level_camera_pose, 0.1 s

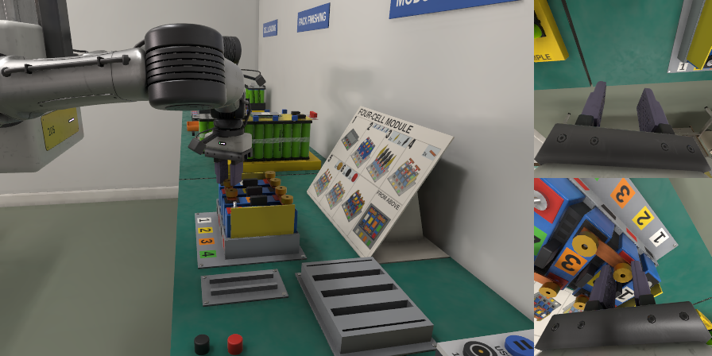R -82 280 837, 1 100 1, -91 0 40, 25. L -115 174 1097, 0 100 0, -6 0 -100, 46. Base. Camera 1164, 1 32 95, 100 -2 0
R480570459501600501409500540025 L471544524500600500494500400046 B500500500

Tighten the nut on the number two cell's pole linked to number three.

R480570459501600500434500575016
